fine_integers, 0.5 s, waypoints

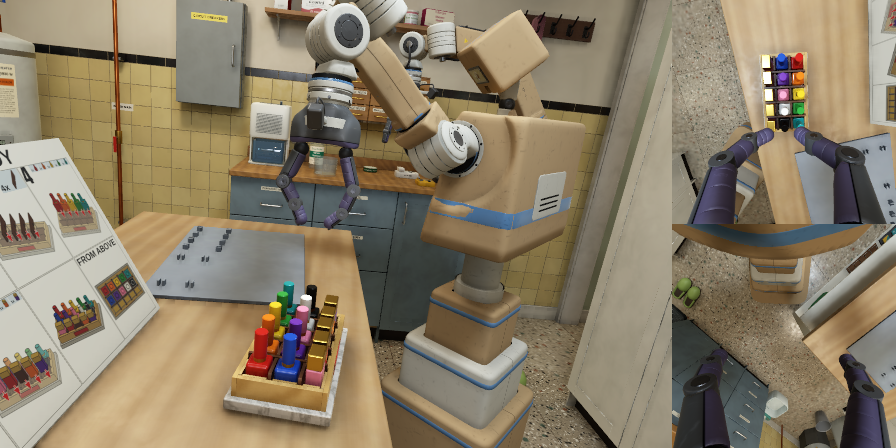R 280 50 1140, 0 0 -100, 0 100 0, 126, tips 0 -74 146, 0 74 147. L -18 662 1068, -9 12 -99, 81 59 0, 23, tips 0 20 146, 0 -19 146. Base. Camera -418 1071 1223, 64 -72 -27, -73 -68 10
27977,5010,113970,1,-31407,39,12610,0,-7438,14612,0,7364,14674,-1848,66177,106808,-13661,-26708,-1033,2251,0,1977,14571,0,-1934,14637,0,0,0

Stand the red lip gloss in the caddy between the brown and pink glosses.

27893,5056,113970,8,-31404,27,12610,0,-7436,14613,0,7360,14675,-1713,65978,106451,-13589,-26582,-1220,2210,0,1927,14565,0,-1941,14613,-4,-1,2
